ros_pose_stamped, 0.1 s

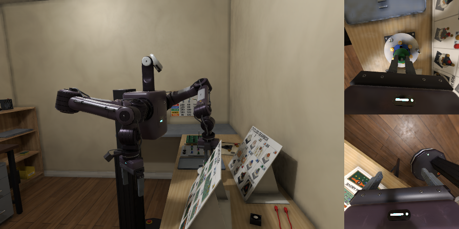R 161 -466 145, 0 0 -100, -84 55 0, 110. L 412 -52 120, 1 12 -99, 100 -6 0, 18. Base. Camera 536 -1143 545, -28 95 -15, 96 28 -3
right_pose: {position: {x: 0.1613, y: -0.4656, z: 0.1453}, orientation: {x: -0.475, y: 0.880, z: 0.001, w: 0.001}}
right_gripper: {position: 0.1100}
left_pose: {position: {x: 0.4120, y: -0.0517, z: 0.1205}, orientation: {x: -0.726, y: -0.685, z: -0.045, w: 0.041}}
left_gripper: {position: 0.0182}
base: {forward: 0.0000, left: 0.0000, turn_left: 0.000}

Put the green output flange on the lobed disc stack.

right_pose: {position: {x: 0.1616, y: -0.4656, z: 0.1452}, orientation: {x: -0.475, y: 0.880, z: 0.001, w: 0.001}}
left_pose: {position: {x: 0.4124, y: -0.0513, z: 0.1178}, orientation: {x: -0.717, y: -0.695, z: -0.035, w: 0.033}}
left_gripper: {position: 0.0000}
